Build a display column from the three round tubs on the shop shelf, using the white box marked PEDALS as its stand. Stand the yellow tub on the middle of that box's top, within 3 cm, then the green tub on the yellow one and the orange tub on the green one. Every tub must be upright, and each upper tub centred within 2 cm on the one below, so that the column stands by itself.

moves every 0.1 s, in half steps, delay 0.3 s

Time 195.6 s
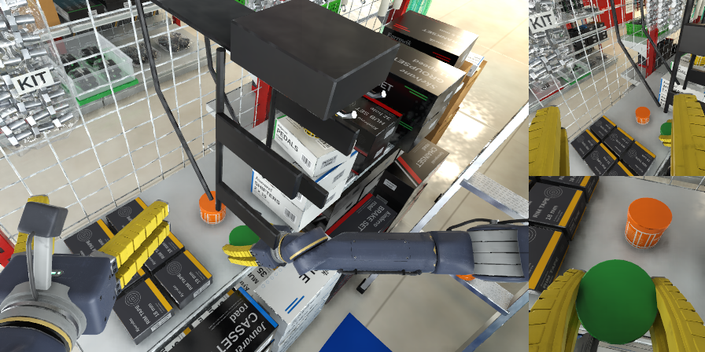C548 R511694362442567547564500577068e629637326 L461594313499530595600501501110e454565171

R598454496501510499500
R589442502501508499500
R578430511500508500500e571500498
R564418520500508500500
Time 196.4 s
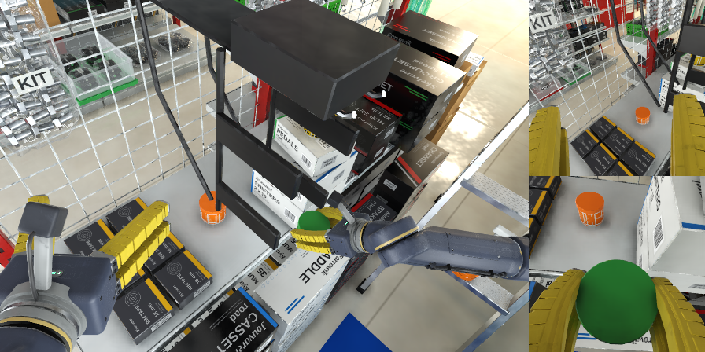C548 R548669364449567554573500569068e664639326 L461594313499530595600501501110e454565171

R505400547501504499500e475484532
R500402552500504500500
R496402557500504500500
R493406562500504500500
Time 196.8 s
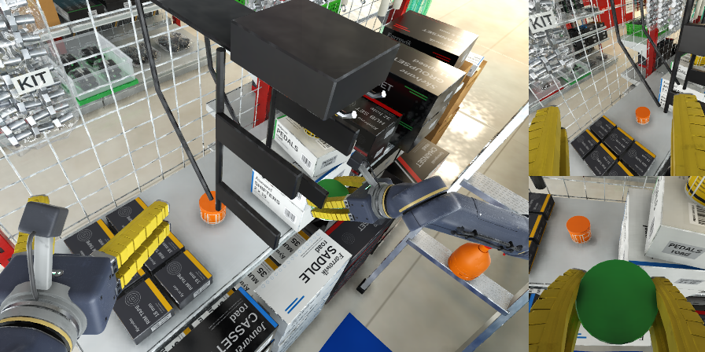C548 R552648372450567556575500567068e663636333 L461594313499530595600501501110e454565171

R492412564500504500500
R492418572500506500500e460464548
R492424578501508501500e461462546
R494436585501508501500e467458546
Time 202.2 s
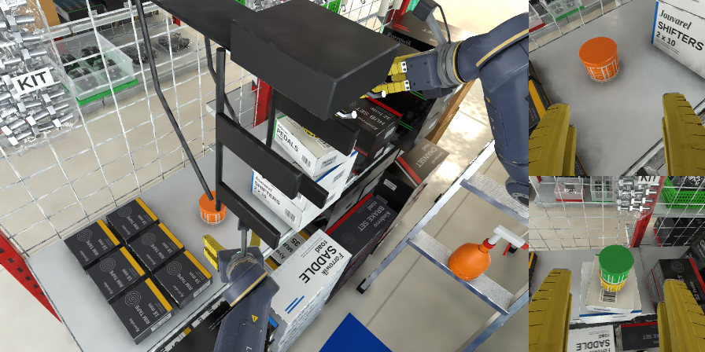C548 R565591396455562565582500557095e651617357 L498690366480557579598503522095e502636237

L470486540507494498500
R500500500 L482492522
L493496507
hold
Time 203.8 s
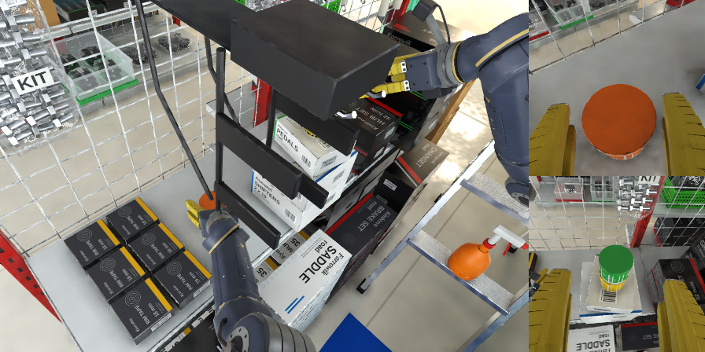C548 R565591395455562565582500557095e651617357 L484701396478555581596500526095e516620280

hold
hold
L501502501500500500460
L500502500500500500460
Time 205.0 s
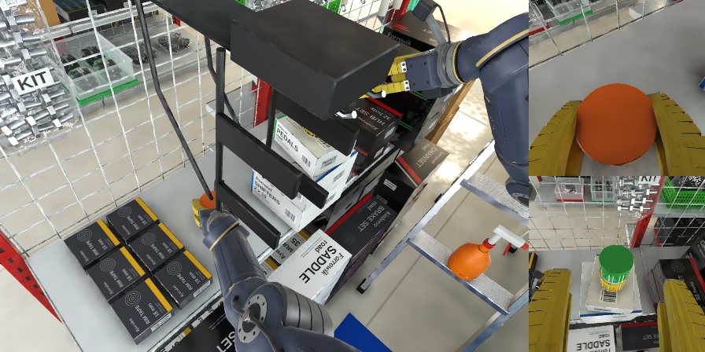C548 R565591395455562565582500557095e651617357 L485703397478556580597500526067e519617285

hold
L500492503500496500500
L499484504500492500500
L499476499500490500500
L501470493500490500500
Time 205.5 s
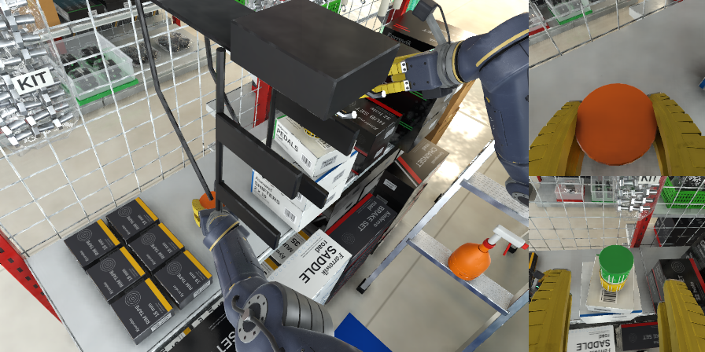C548 R565591396455562565582500557095e651617357 L485703397478556580596500526067e518617284

L516474480500490500500e497548436
L532480467501492501500
L543480452501492501500
L550478442
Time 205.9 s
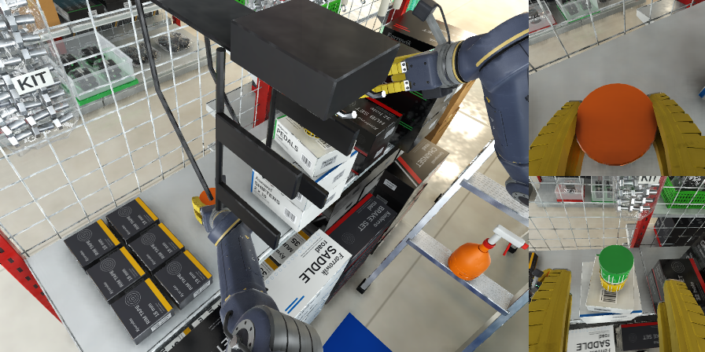C548 R565591395455562565582500557095e651617357 L485697397472557578594500534067e515624274

L557478438
L558480436501504501500
L558488445501510501500
L551500455501512499500
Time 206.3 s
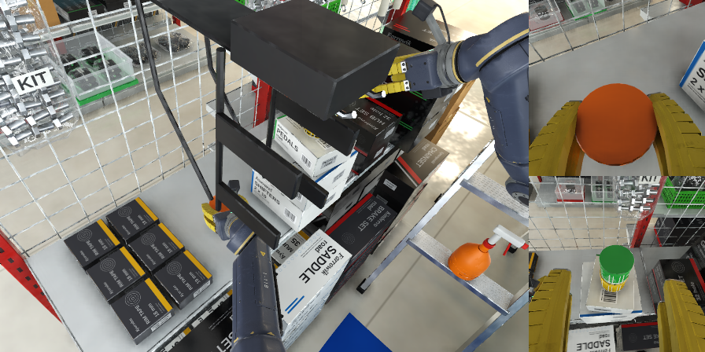C548 R565591396455562565582500557095e651617357 L495693385469557576593500538067e518636255

L536518471501510499500
L522530485
L508522494500504500500
L504508498
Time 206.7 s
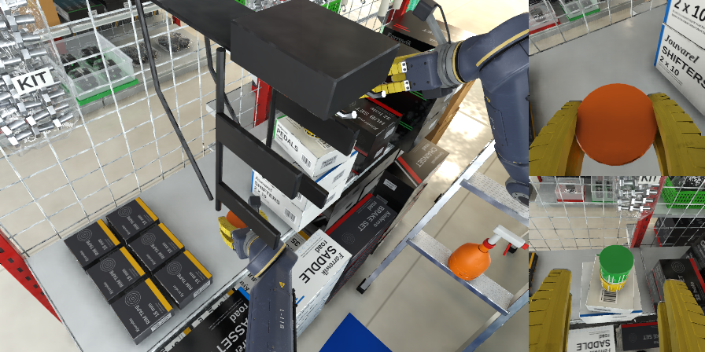C548 R565591395455562565582500557095e651617357 L506691374473556578595500532067e518641243

hold
hold
L500514500e513504504
L500526500
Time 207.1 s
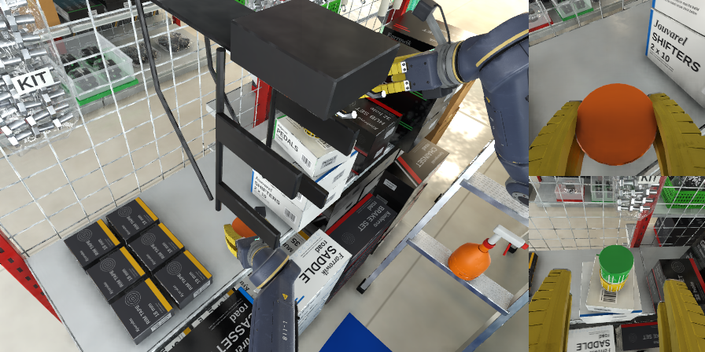C548 R565591395455562565582500557095e651617357 L508695373475556579595500530067e518641242

L499530499
L501524499
L501518499
L500514500500500500525
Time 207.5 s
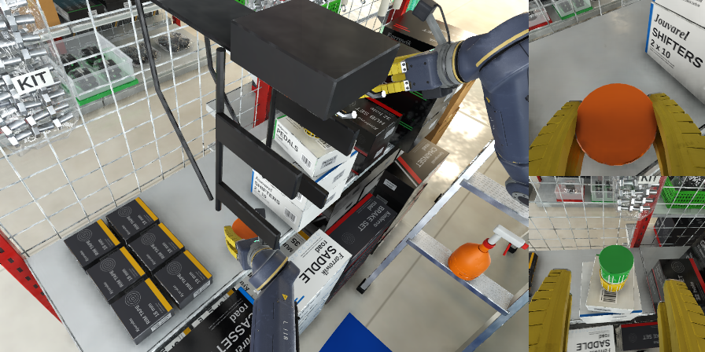C548 R565591396455562565582500557095e651617357 L508699373476556579595500530067e521642243

L500508500
hold
hold
hold
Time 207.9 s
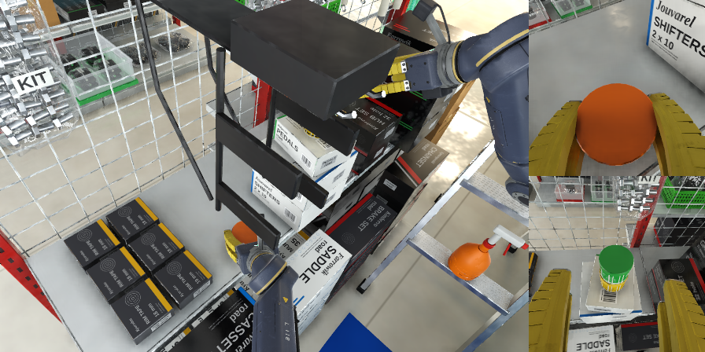C548 R565591395455562565582500557095e651617357 L508703373476556579595500530067e522642244

hold
hold
hold
R496522493497498497500 L504486484
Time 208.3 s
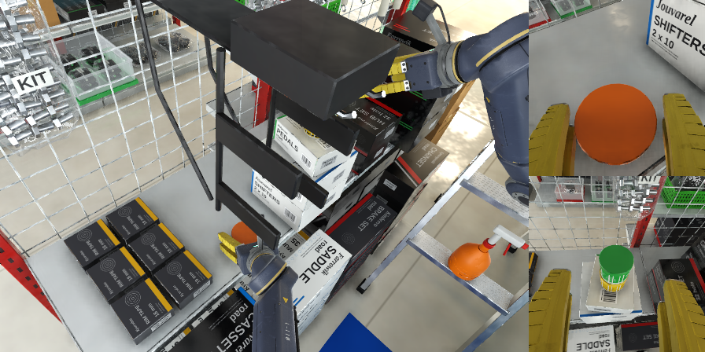C548 R565591395455562565582500557095e651617357 L508703373476556579595500530095e522642244

R493546485494496494500e507520481 L509470470
R488564478493494493500e511526474 L513458457
R487574473491494492500e512526473 L516450454
R488586469490492490500e516528471 L517442444
R486594465488490492500e519528468 L514440433497500500500
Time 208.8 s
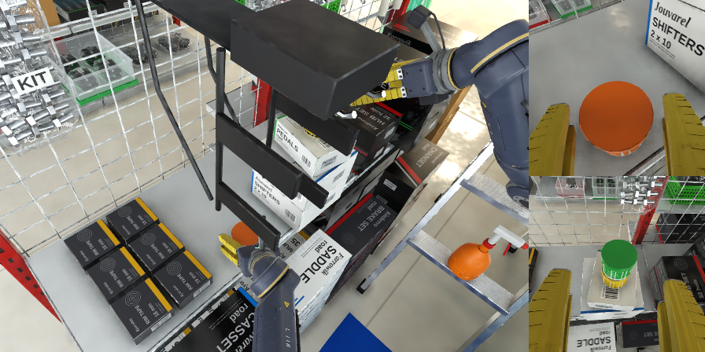C548 R563598393455564562581499559095e652620354 L509698369475556579595500530095e520643237

R486598465488490492500e519528468 L498456421491498497500
R486598462487490490500e516526468 L475478413486494495500
R488596461488490489500e515524470 L454492415481492493500
R489596459490490490500e515522470 L439498422479492493500
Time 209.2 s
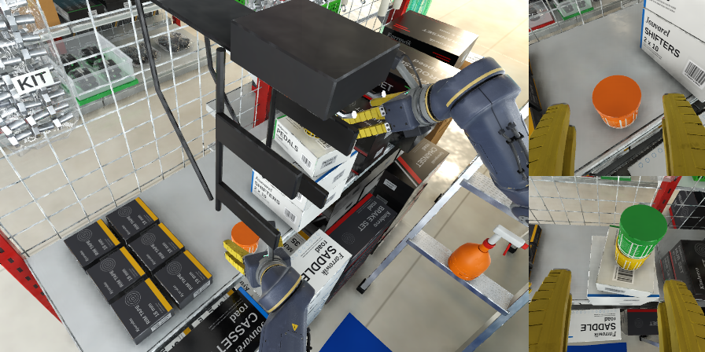C548 R561617387456572554577499564095e656626347 L513686355476558578595500530095e516645222

R488598458488490492500e515522470 L428498434480492495500
R489596456490488493500e515520470 L424496444483492495500
R489594456493486493500e515518473 L430492455486492495500
R488596455493486493500e512516473 L438490463489492497500
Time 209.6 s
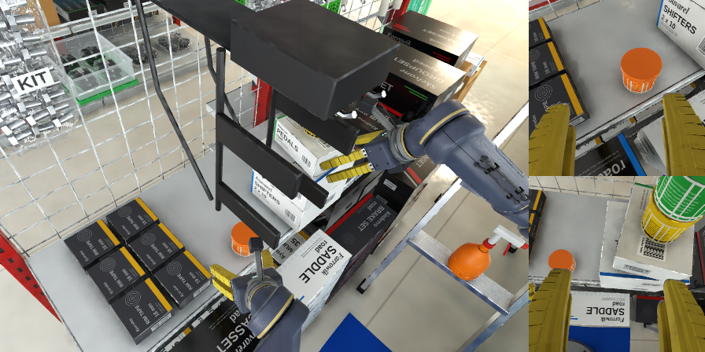C548 R558638378458579545572499569095e659631340 L502684337474569568594500535095e507641210

R485594455491486495500e509516476 L450492471490494499500
R483594454493484496500e508514477 L460492478493494499500
R478590454497482500500e507512479 L478494488
R469586454499480504500e502512480
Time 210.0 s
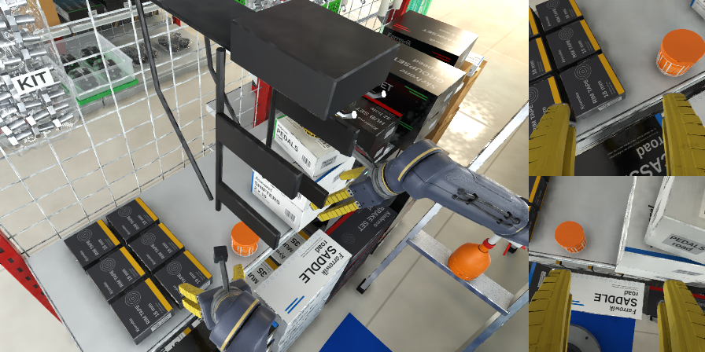C548 R555659368459584535565500576095e661635334 L489683328473576560592501540095e499637206

R451574462502476510500e491508486
R433560472505472515500e480504495
R421534496508474518500e469496509
R417514520510478521500e461490521
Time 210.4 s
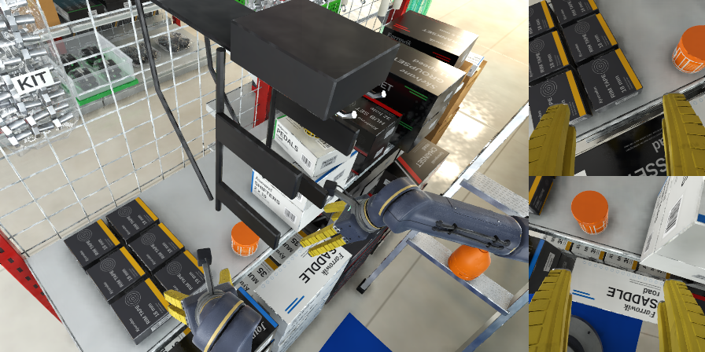C548 R549678359454585527554502584095e660638330 L485682325472577557591502542095e497636205

R423504534510484518500e458486524
R436502538509488514500e460486522
R450502535507492510500
R461502529504496507500
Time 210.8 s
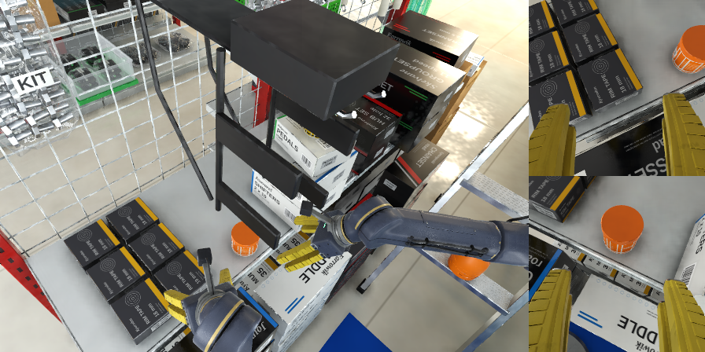C548 R532686359440576523537502593095e652636333 L485682325472577557591502542095e498636205

R478500518
hold
L500500500
hold
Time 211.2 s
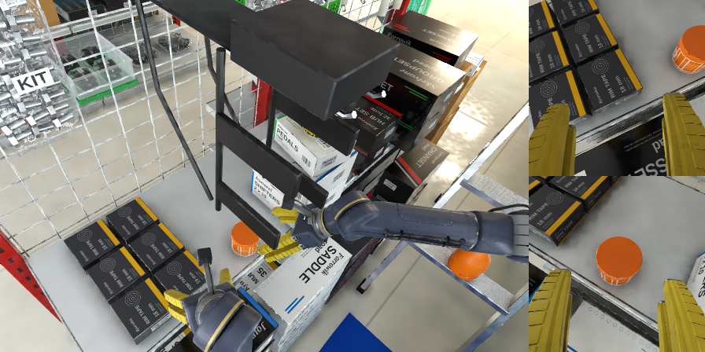C548 R522687365434572523533500595095e645634336 L485682325472577557591502542095e498636205

R496502502
R482516508
R466530512499500499500
R456542514
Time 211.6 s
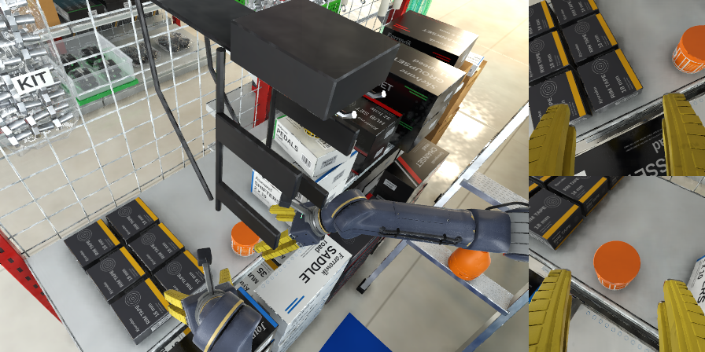C548 R522687366434571523533500594095e645634336 L485682325472577557591502542095e497636205

R455546515498500496500e435478513
R459544514e435474516
R465538514498500496487e442476511
R473534508e449482504
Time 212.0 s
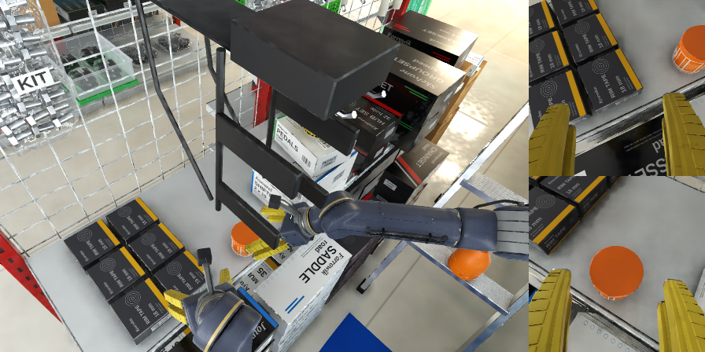C548 R514694368434572522533501595095e633631338 L485682325472577557591502542095e498636205

R479524508500502497500e459482505
R490514504
hold
R501502499
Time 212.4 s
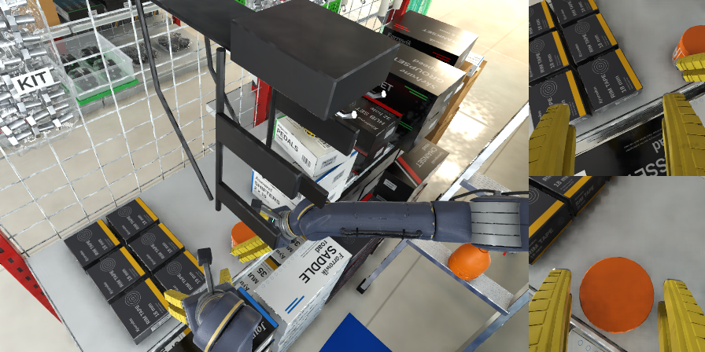C548 R507702371436574522533501594087e622626339 L485682325472577557591502542095e498636205

R500500497500500500460
R500500500500500500460
R500500500500500500460
R500500500500500500490
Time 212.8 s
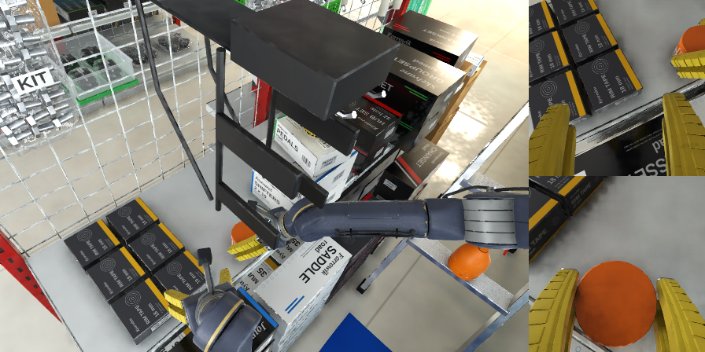C548 R506703371437574522533500594081e621626339 L485682325472577557591502542095e497636205

R500500500500500500490
R500500500500500500490
hold
hold
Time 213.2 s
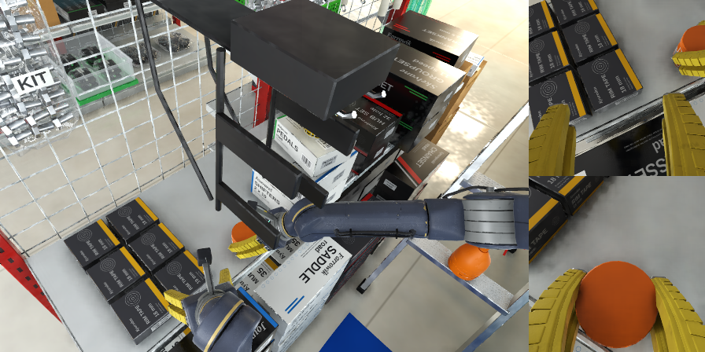C548 R506703371437574522533500594068e621626339 L485682325472577557591502542095e497636205

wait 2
R500478500500498500500
R504460498500496500500
R529460489500494500500
R560474475500492500500
R581476464499492501500
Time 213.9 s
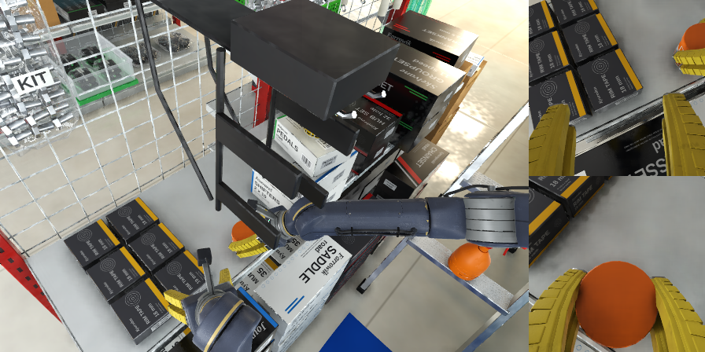C548 R507699371437574522532500595068e623625341 L485682325472577557591502542095e497636205

R588470460499492501500
R590462464500494500500e608504509
R588454468500494500500e602498509
R586444474e595488513
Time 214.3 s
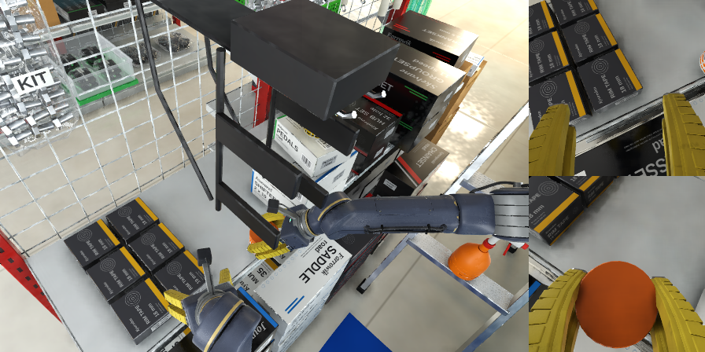C548 R522693364436574519527500596068e644627345 L484682325472577558591501542095e497636205

R582438481e591478518
R575428494e581470522
R567420505e570464528
R551412516499502499500e555458533
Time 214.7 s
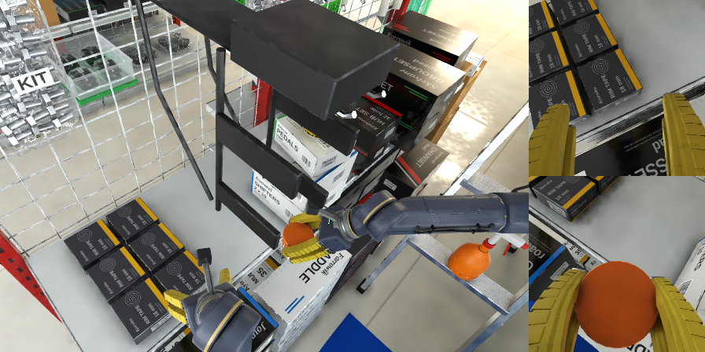C548 R541681358435574517525499597068e665626347 L485682325472577558591501542095e497636205

R539406523e539454537
R528402532500504500500
R521402539499506501500
R511402544497508500500
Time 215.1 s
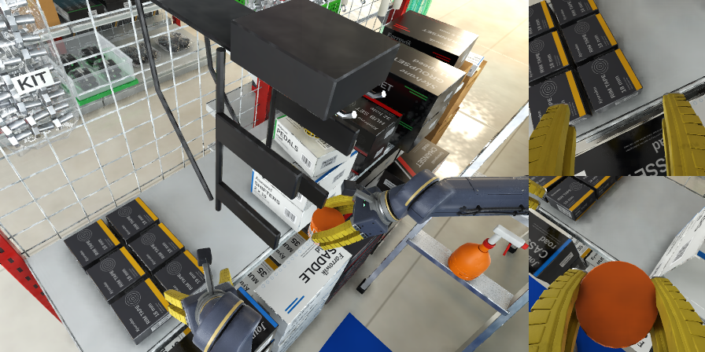C548 R553663361436575518526500597068e678617353 L485682325472577557591501542095e497636205

R505402547500508500500
R503402549501508499500e492450540
R500404550500508500500
R497406552500508500500
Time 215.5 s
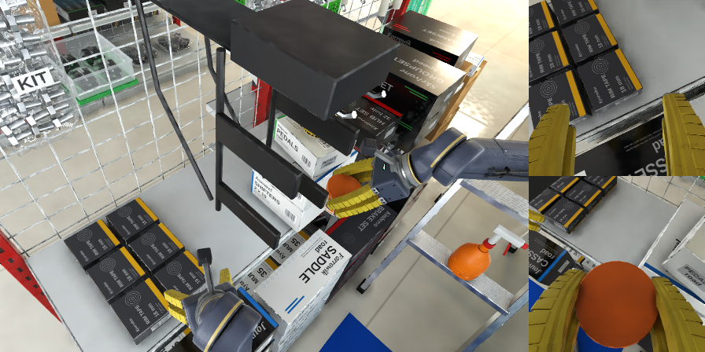C548 R557642370436574521531500595068e680606363 L485682325472577557591502542095e497636205

R496408554500510500500
R493408560500512500500
R490412562500512500500
R487416565500512500500e472452529
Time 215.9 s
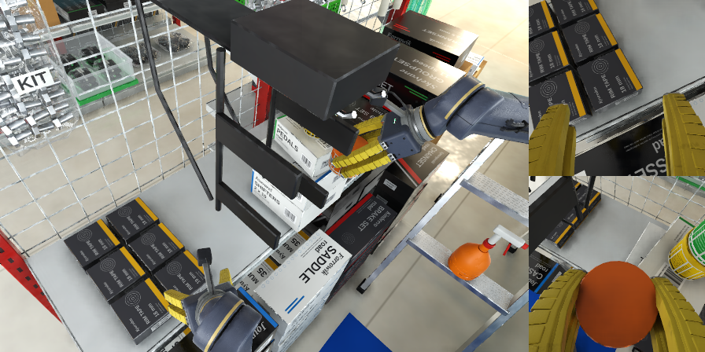C548 R556621381438574525537500593068e677594371 L485682325472577557591502542095e497636205

R486422570500514500500e468458525
R482434577500514500500
R482446582500516500500
R482464577500516500500
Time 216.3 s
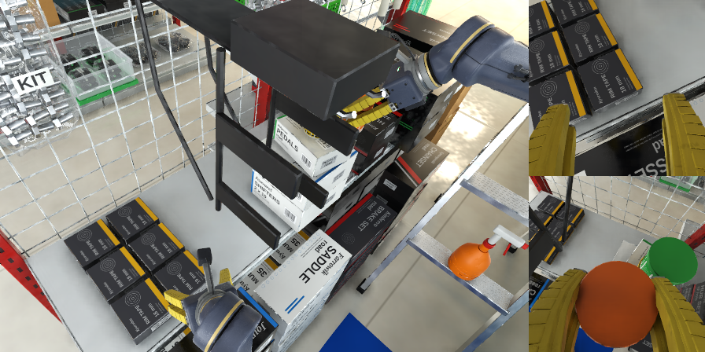C548 R554603395441574531546500589068e672584377 L485682325472577557591502542095e498636205

R483482567503514500500
R486500556503512500500
R488510544501510501500
R494510524
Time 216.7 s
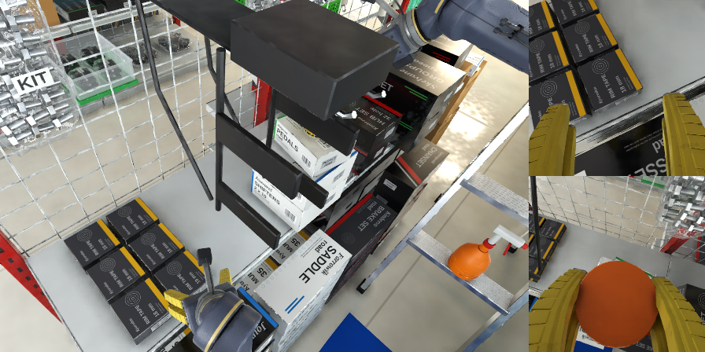C548 R550595412445575537555500583068e664577381 L485682325472577557591502542095e498636205

hold
hold
R501500499
hold
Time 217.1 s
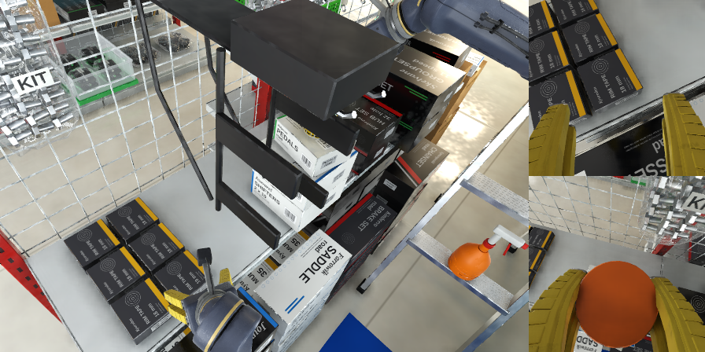C548 R548597418446574539559500581068e661578381 L485682325472577557591502542095e497636205

R500508500
R500520500
R500528500
R500528500
R500522500
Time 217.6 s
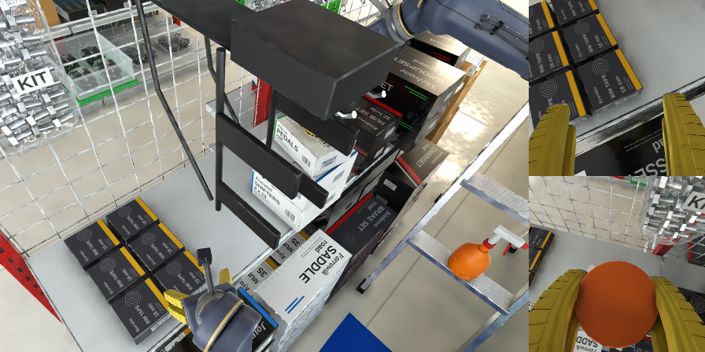C548 R548598418446574539559500581068e662579380 L485682325472577557591502542095e497636205

R503516500
R501510501500500500525
R500504500
hold
